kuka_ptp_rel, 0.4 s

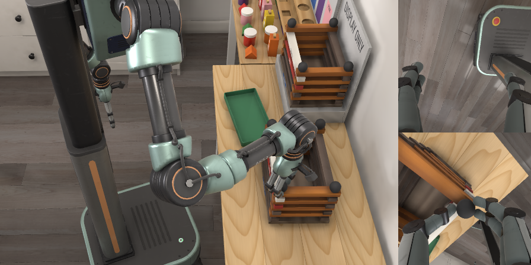R joints -16 47 110 45 -88 170, 349 -415 981, 0 0 -100, -91 -41 0, 27, tips 0 -22 144, 12 21 146, -12 22 145. L joints -41 8 68 13 -27 84, 0 300 677, 0 0 -100, 0 -100 0, 126, tips 0 75 145, 12 -74 147, -12 -74 147. Torso joints 916. Base. Camera -116 -985 2044, 23 59 -77, 93 -36 1

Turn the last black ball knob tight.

R: PTP_REL {A1 0.07, A2 0.11, A3 0.19, A4 0.27, A5 -0.54, A6 -35.86}
R: GRIP(30.3)
R: SET_thumb({thumb_x 0.0, thumb_y -1.9, thumb_z 1.1})
R: SET_index({index_x 0.0, index_y 1.9, index_z 1.1})
R: SET_middle({middle_x 0.0, middle_y 1.9, middle_z 1.1})
